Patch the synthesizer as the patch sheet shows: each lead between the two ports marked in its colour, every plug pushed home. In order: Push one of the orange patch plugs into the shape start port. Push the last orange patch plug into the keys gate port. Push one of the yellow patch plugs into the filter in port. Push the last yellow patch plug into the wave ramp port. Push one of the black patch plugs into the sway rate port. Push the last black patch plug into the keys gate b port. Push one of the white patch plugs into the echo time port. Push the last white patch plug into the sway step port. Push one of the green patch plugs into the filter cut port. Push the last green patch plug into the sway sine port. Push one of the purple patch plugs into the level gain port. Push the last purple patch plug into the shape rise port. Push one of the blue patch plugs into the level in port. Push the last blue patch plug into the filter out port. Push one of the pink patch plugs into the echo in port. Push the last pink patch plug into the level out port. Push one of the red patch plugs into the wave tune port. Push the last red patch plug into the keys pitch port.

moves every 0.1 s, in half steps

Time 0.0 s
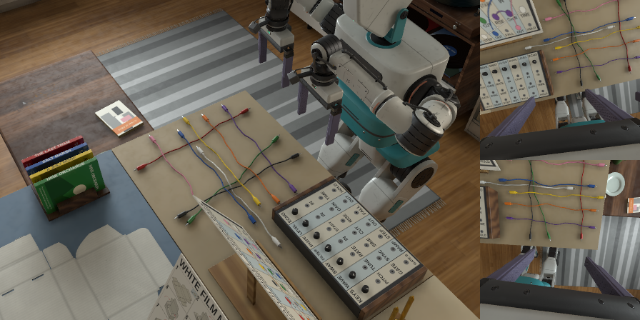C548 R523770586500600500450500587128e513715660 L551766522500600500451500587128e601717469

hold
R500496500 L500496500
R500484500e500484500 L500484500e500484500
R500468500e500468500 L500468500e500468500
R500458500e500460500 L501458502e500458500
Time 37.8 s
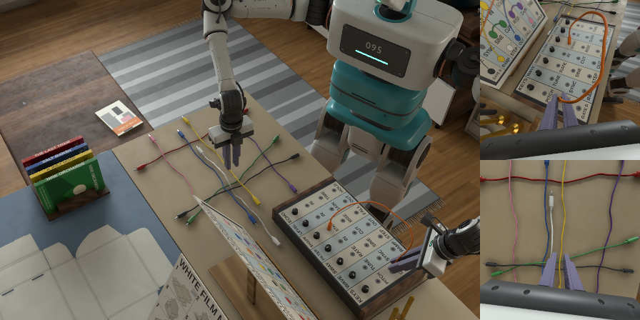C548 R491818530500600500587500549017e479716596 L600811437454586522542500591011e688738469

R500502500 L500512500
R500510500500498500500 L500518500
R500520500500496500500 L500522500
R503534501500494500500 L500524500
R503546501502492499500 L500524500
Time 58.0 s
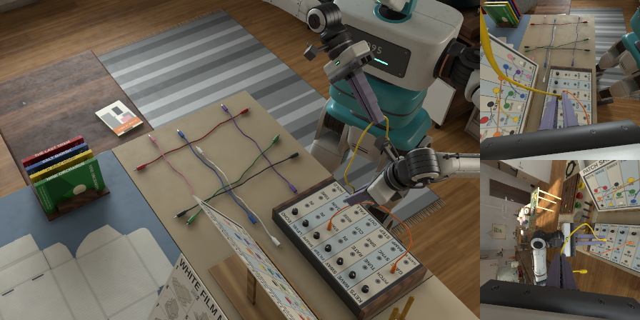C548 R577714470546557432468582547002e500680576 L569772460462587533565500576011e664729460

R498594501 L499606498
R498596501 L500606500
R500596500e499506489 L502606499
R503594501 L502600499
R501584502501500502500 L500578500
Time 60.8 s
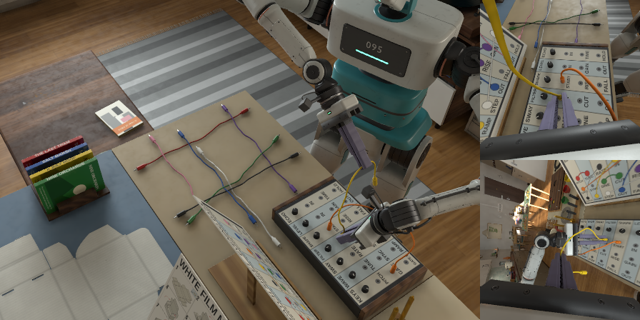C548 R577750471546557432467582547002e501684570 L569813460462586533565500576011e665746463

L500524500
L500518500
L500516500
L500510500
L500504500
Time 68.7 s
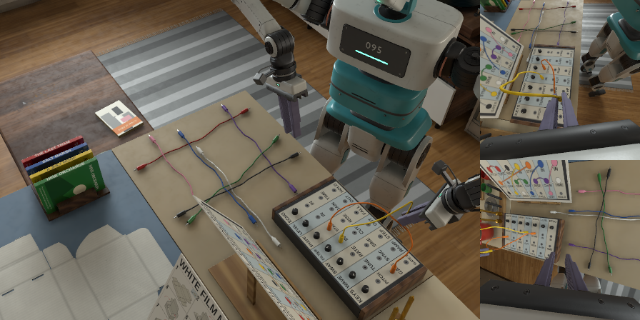C548 R533771520517595475446530579020e487688600 L604785455462587533565499576011e693731471

R442574559524502517500e496508497 L499594498
R447576557524502517500e496510491 L502590499
R452580552523500515500e489528486 L500574500
R459584544518500514500e481546485 L499552498
R466590534514500511500e479560484 L500534500
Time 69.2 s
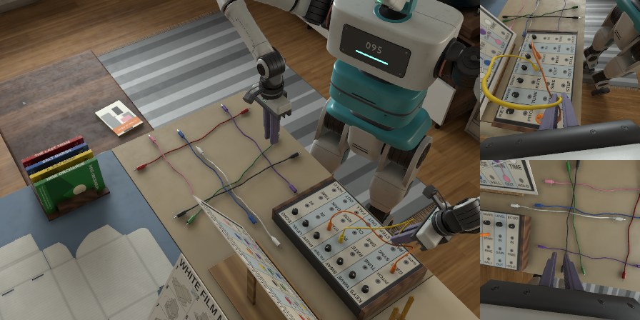C548 R520794534504600495444506583017e484695598 L604806455462587533565500576011e693735472

R476596527511500508500e480570481 L501520502
R483594519507500505500e483568484 L500508500
R489586510504500503500e489558483 L500502500
R495568504e494550487
R499544503e496538495 L500500500
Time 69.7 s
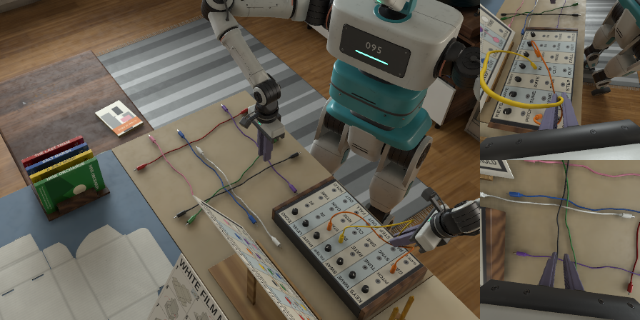C548 R517816538501600500444500583017e480713593 L604808455462587532565500576011e693736472

R500524500e497522499
Re501508497
Le499494498
hold
hold
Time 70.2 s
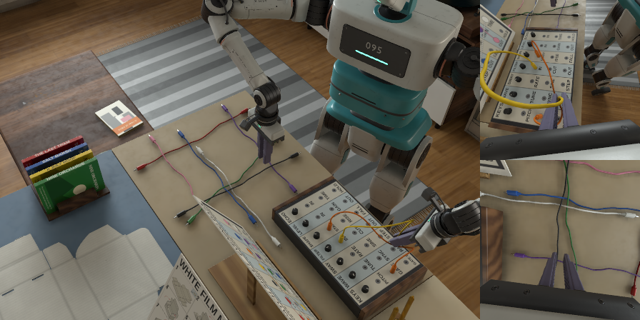C548 R517818538500600500444500583017e479715593 L604807455462587532565500576011e693735472

hold
L500504500
L499506498
L497510499
L498512501
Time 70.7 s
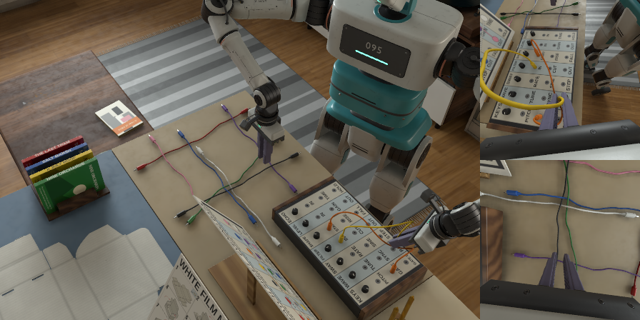C548 R517818537500600500444501583017e479715593 L603809455462587533565500576011e692736471

L500512500
L502512499
L502510499
L500508500
hold
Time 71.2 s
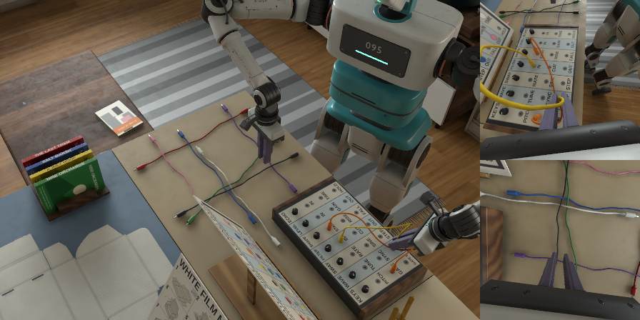C548 R517818538500600499444501583017e479715593 L604811455462586533565500576011e692737471

hold
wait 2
R501506497501498502500 L500508500
R502514495501494502500 L500512500
R503524492500490500500 L500518500
R502534490499486498500 L500522500
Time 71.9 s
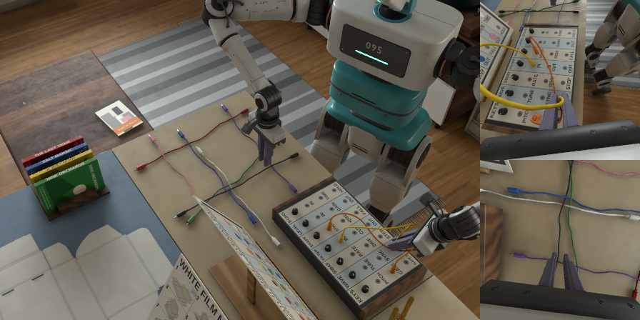C548 R517820537500600500442500581017e480717590 L604812455462586533565500576011e692737471

R500538491500486500500 L500524500
R501536493500490500500 L500524500
R500528496500494500500 L500518500
R501520497
R501514497 L500510500
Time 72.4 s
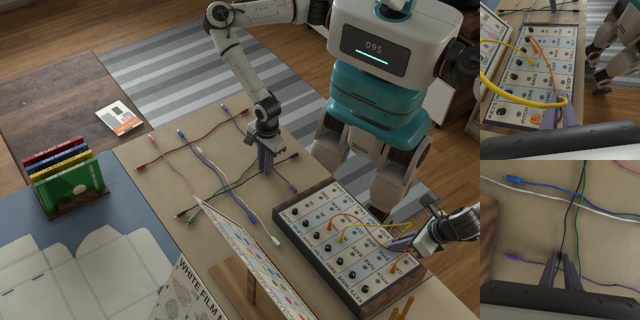C548 R517829535500600500434500575017e481722586 L604813455461586533565500576011e691738471

R499508498 L500504500
hold
L500502500
R497504499500500500483
hold
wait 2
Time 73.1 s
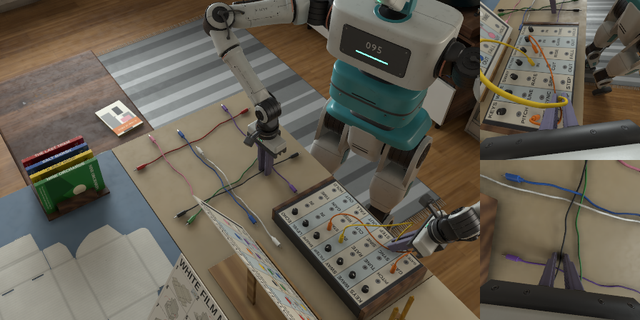C548 R518830535500600500434500575017e481722586 L604813455462586532565500576011e692738471

hold
hold
R499502498
R499494498
R499478498
